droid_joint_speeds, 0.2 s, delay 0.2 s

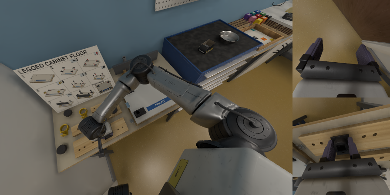R joints 82 13 -104 103 -101 76 -64, 425 29 884, 0 0 -100, 40 92 0, 37. L joints 24 -10 138 47 6 9 139, 78 362 393, -31 44 -84, 93 31 -19, 94. Torso joints 340. Base. Head -51 62. Camera 200 -50 1470, 29 -37 -88, -78 -63 0

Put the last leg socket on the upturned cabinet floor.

[0.02, 0.43, 0.10, 0.28, -0.01, 0.09, 1.25, 1.00, 0.00, 0.01, 0.00, 0.01, 0.00, -0.01, 0.00, 0.00, 0.000, 0.000, 0.000, 0.00, 0.00, 0.00]
